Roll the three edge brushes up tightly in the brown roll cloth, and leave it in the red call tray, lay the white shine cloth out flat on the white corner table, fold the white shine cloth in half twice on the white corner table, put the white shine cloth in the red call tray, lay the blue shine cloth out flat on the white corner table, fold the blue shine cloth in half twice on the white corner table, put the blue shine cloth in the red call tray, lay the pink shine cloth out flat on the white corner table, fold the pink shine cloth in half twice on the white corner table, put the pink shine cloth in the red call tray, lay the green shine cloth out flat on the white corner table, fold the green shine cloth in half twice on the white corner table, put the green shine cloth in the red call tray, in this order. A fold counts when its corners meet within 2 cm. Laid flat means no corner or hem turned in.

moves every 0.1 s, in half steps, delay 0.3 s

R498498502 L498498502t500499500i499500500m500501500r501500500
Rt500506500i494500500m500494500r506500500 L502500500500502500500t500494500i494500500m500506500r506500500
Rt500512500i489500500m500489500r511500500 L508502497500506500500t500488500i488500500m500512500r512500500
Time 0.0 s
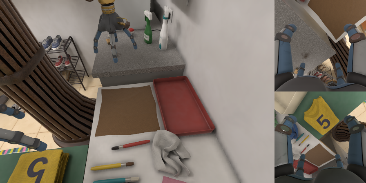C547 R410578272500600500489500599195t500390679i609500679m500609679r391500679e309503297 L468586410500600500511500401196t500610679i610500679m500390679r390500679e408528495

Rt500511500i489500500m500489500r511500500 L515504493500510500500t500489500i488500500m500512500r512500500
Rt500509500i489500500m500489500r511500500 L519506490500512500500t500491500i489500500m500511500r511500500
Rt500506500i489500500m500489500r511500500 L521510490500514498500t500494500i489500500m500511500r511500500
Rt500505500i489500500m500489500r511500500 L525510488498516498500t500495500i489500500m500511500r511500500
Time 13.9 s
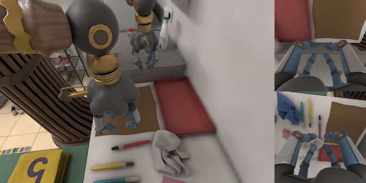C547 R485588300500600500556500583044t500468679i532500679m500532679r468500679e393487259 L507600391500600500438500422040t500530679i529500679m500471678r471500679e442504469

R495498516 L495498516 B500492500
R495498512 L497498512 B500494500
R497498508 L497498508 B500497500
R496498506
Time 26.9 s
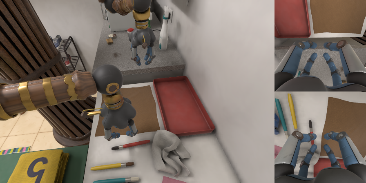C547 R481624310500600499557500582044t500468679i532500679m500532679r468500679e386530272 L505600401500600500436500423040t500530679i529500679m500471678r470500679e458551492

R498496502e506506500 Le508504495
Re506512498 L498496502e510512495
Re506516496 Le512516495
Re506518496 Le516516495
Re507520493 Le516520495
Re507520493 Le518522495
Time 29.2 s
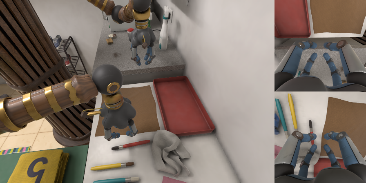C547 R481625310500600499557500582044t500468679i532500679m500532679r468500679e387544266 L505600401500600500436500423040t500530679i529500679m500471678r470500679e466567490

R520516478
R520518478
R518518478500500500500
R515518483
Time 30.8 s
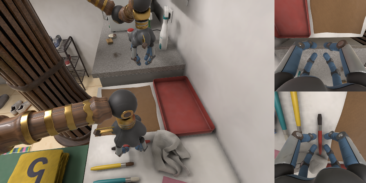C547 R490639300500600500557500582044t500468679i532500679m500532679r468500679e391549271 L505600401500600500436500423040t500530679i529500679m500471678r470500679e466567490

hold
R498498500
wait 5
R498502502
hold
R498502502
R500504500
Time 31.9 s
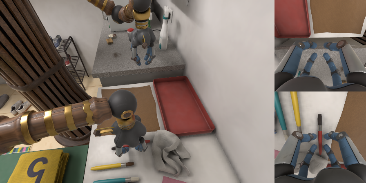C547 R490639300500600500557500582044t500468679i532500679m500532679r468500679e391549271 L505600401500600500436500423040t500530679i529500679m500471678r470500679e466567490

R500504502
R498504502
R498504502
R498506502
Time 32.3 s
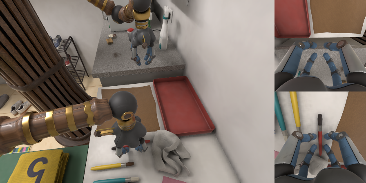C547 R490640300500600500557500582044t500468679i532500679m500532679r468500679e391549271 L505600401500600500436500423040t500530679i529500679m500471678r470500679e466567490

R498506502e508498501
R498504502
R498504500
R498504500
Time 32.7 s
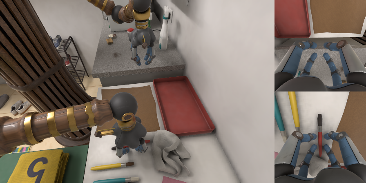C547 R490642300500600500557500582044t500468679i532500679m500532679r468500679e392549271 L505600401500600500436500423040t500530679i529500679m500471678r470500679e466567490

R498504502
R498498502
hold
hold
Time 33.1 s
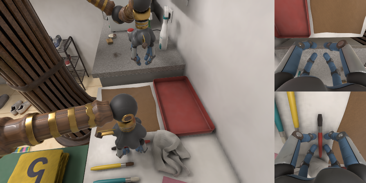C547 R490643300500600500557500582043t500468679i531500679m500531679r469500679e392550271 L505600401500600500436500423040t500530679i529500679m500471678r470500679e466567490

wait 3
Rt500502500i498500500m500498500r502500500
Rt500507500i493500500m500493500r507500500
Rt500512500i488500500m500488500r512500500
Rt500512500i488500500m500488500r512500500
Rt500503499i495500498m500495498r505500498
Rt500504497i492500495m500492495r508500495
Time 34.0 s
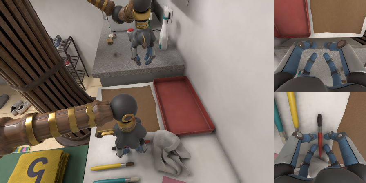C547 R490643300500600500557500582036t500473679i528500679m500528679r472500679e392550271 L505600401500600500436500423040t500530679i529500679m500471678r470500679e466567490

Rt500508494i487499491m499488492r512501492
hold
Ri491497495m497491495r508503495
Ri494495498r506504497
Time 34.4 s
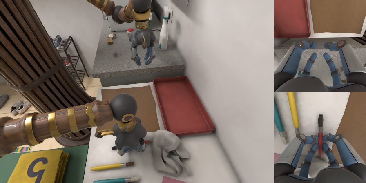C547 R490643300500600500557500582022t500479678i521501678m501520677r480498677e392550271 L505600401500600500436500423040t500530679i529500679m500471678r470500679e466567490

Ri494494497m495494497
Rt500506497i494493497r506505497
hold
hold
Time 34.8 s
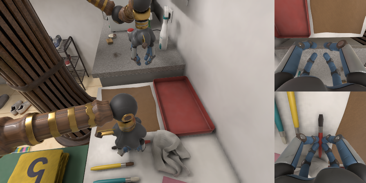C547 R490643300500600500557500582016t500481677i517503676m503517675r483498675e392550271 L505600401500600500436500423040t500530679i529500679m500471678r470500679e466567490

Ri494491497m494494497r506506497
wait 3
R496492502t500506496i494490496m493494497r506507497
R496484504
R498476506500498498500
R497472508
R497474508500500500500
R497480510
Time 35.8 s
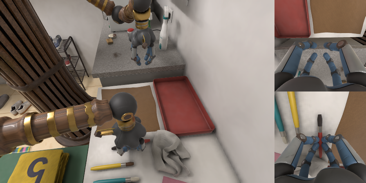C547 R489641301500600500557500582015t500483675i518501676m502517676r483499676e391549270 L505600401500600500436500423040t500530679i529500679m500471678r470500679e466567490

R494486521t501504498i492491496m492493496r507507496
R493488533500502500500
R490490547500504500500
R487492559500504500500e513506511
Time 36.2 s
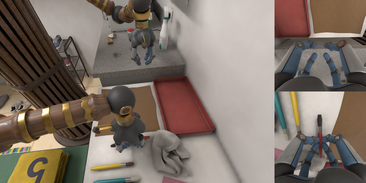C547 R489636302500600500556500583015t500483675i518501676m502517676r483499676e391548270 L505600401500600500436500423040t500530679i529500679m500471678r470500679e466567490

R484494572500504500500e515508513
R482494576500504500500t501504498m491493496r507508496e515512517
R482494576502504500500e518516521
R484494572502504500500e518514521
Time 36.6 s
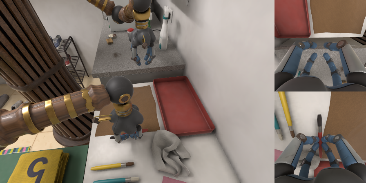C547 R487634313501600500558500581015t500483675i518501676m502517676r483499676e392549271 L505600401500600500436500423040t500530679i529500679m500471678r470500679e466567490

R485498563500504502500
R488498553500504502500
R491502541
R493506535
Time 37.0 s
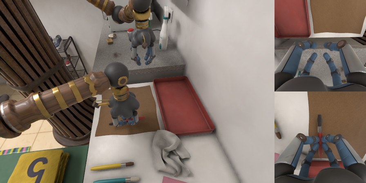C547 R483633329501600500561499579015t500483675i518501676m502517676r483499676e395552275 L505600401500600500436500423040t500530679i529500679m500471678r470500679e466567490

R494510531
R494514525
R493512519
R495508514500502498500
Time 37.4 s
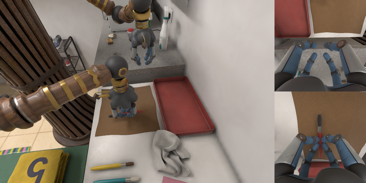C547 R482635338500600500562500578015t500483675i517500676m502517676r483499676e397555278 L505600401500600500436500423040t500530679i529500679m500471678r470500679e466567490

R499504508
hold
hold
hold
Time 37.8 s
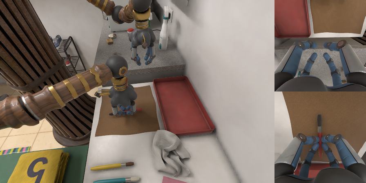C547 R481637342501600500563500578015t500483675i517501676m502517676r483499676e397557280 L505600401500600500436500423040t500530679i529500679m500471678r470500679e466567490

R498502502
R498506502
R498508504t501504498m490493496r507509496
R498510504i491499495m498492495r508501495
R498512504500502500500
